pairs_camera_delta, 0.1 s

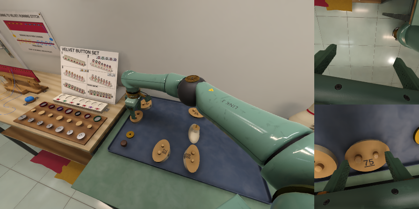R -117 45 662, -1 75 66, -28 63 -73, 68. L -524 90 291, 0 75 66, 88 31 -36, 110. Base. Camera 522, 0 -75 -67

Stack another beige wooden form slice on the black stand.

R: position x=+0 y=+11 z=+10 rotation rx=+0.1 ry=-0.1 rz=+0.0 | L: position x=+0 y=+0 z=+0 | base forward=+0 left=+0 turn_left=+0.0
